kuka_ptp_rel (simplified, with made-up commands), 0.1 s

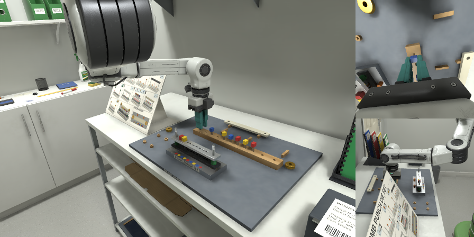R joints -77 74 97 89 -73 -83 76, 753 229 59, 0 0 -100, 100 -1 0, 15. Torso joints 484. Base. Camera 169 -333 443, 58 71 -40, 75 -66 -7

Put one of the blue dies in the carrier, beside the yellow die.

PTP_REL {A1 -0.04, A2 0.38, A3 -0.36, A4 0.33, A5 -0.35, A6 -0.42, A7 -0.13}
GRIP(0.0)
